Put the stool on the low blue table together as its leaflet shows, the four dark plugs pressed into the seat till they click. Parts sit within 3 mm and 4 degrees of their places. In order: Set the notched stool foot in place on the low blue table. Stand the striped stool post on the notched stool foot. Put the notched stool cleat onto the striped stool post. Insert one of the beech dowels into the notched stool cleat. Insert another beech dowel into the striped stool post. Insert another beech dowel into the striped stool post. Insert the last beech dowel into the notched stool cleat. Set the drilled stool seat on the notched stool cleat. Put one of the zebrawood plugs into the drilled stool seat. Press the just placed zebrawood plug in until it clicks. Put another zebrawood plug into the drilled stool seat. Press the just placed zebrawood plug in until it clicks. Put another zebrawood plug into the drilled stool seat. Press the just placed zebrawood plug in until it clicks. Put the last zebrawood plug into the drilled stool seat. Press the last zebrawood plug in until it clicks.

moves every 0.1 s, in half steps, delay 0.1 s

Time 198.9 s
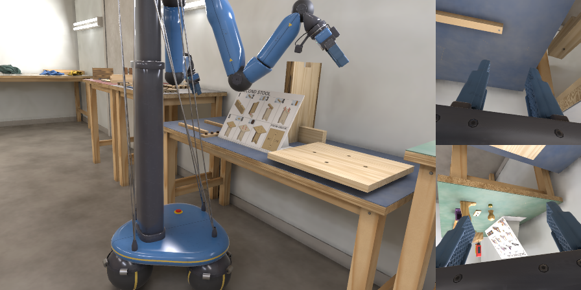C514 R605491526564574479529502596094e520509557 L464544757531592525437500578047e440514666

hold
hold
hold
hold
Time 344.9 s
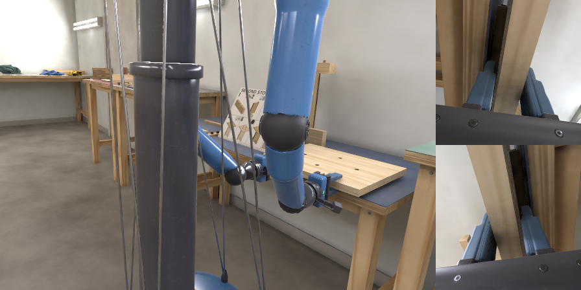C514 R602584491578497562502600502034e533525409 L564584538578498563499400499034e464527504

R517500514 L516500512
hold
R500498500
R499498499501500501466 L499498499500500500466
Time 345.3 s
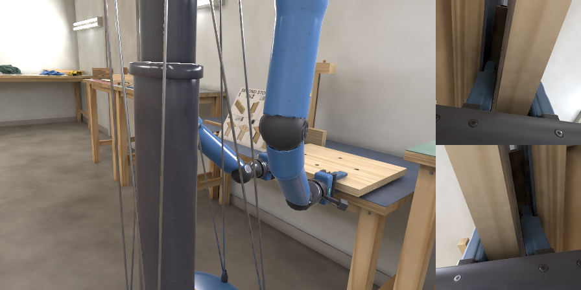C514 R605584494578497562502600502034e533526411 L567584540578498563499400499034e466527504

L500500500
R500500500500500500500
hold
L500496500
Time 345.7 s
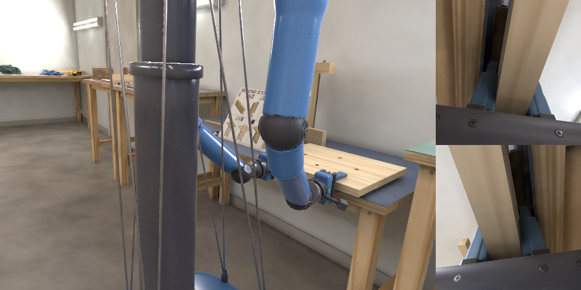C514 R605584494578499563501600501029e533526410 L567585540578499563499400499028e466527504

R500496500504500496500 L500494500503500497500
R500492500505500494500 L500492500504500496500
R500486500508500491500 L500486500505500491500
R500480500511500488500 L500480500508500488500
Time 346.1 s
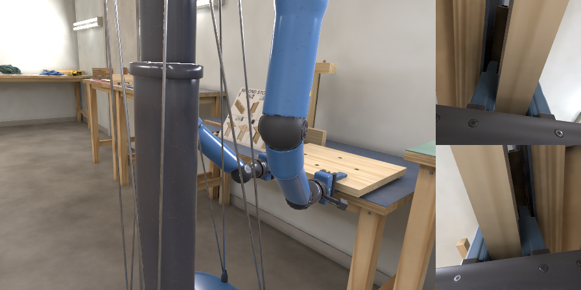C514 R605584494578499563501600501029e533526410 L567584540578499563499400499028e465528504

R500470500514500485500 L500470500511500486500
R499460501515500484500 L500458500512500484500
R500450500516500483500 L499448499514500483500
R500442500515500484500 L499442499514500483500
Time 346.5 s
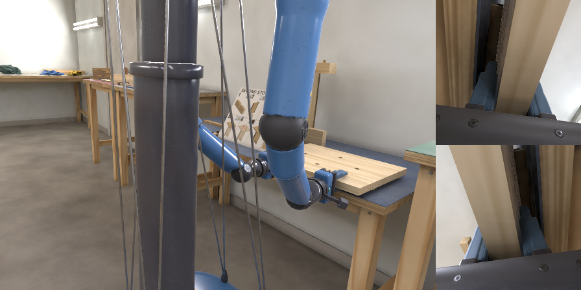C514 R605581494578495563504600504032e532525409 L567581540578495563497400497031e463528504

R499438499514502483500 L499440499
R497442500 L496440499509500484500
R499452499512500487500 L497450497
R499464499512500487500 L497462497
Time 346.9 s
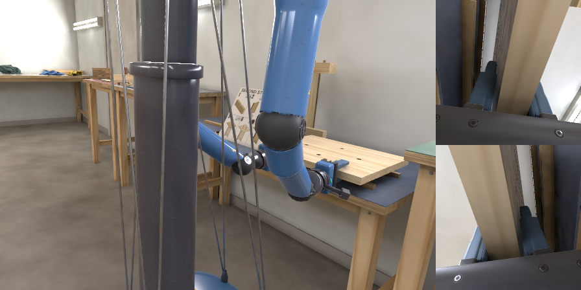C514 R605571494577491563506600507032e529524404 L567571540578491562494400494031e458527504

R499478499 L499476499507500487500
hold
L497486497508500486500
L497486497508500483500
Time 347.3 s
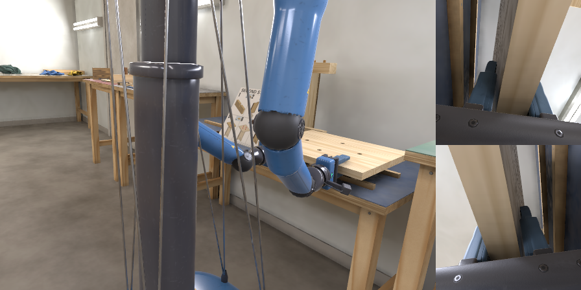C514 R605570494577490563507599508032e529524404 L567569540578490562493401493031e457527504

L497486497508500483500
hold
L497484497508500486500
hold
R496486499
R497480500 L497478500
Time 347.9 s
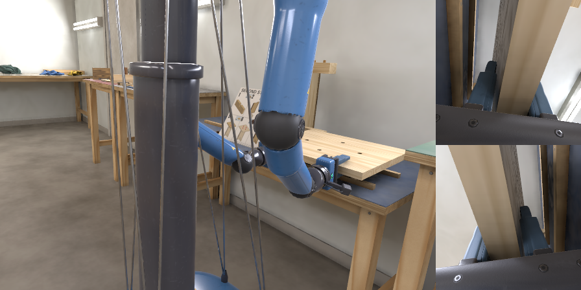C514 R605569494577488562509599508032e529524404 L567569540577488562491401492032e458527504

R499472501 L497470500
R499458501 L499456501
R499444501508502491500 L501442501507500487500
R500426503508502491500 L502424504
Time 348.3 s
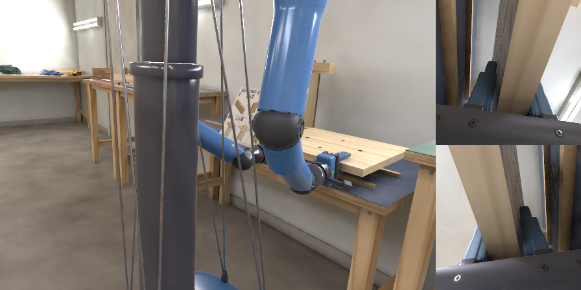C514 R606565494577489562508599507032e527523401 L568564541578489562491401493032e454527504

R503408506508502491500 L503410506
R504394507 L504396507508500486500
R504388507508502491500 L504388507508500486500
R504384507 L504384507508500486500
